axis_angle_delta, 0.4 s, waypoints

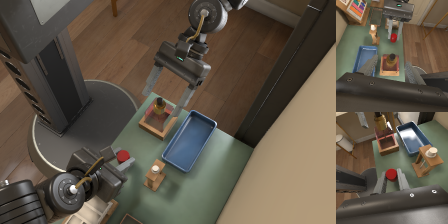R 401 -209 894, 7 74 -66, 100 -10 0, 28. L 413 -68 956, -5 -73 -68, -99 13 -6, 76. Camera 592 -389 1597, -21 42 -88, 85 53 5

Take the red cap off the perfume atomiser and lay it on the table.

right position: 0.0 0.0 -1.4; rotation: -0.53 -0.42 -0.73 0.3; gripper: 1.7
left position: -0.2 -0.3 0.4; rotation: 0.33 -0.40 -0.86 17.7
